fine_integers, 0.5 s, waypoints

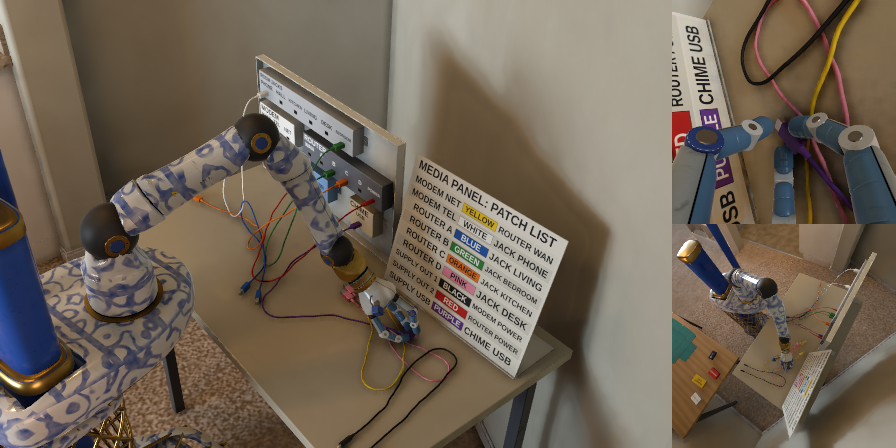R 489 -430 799, 19 -68 -71, -19 68 -71, 20, tips 0 -20 147, 15 5 144, -17 9 146. Base. Camera -570 -1078 2030, 62 50 -60, 63 -78 0
48911,-43020,79915,-3804,27806,-11508,2016,0,-1953,14688,1513,457,14447,-1652,920,14640,0,0,0

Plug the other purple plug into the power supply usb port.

48998,-43033,79658,-3807,27785,-11481,0,0,-1553,14688,-278,38,13573,-358,204,14037,4,-5,-1
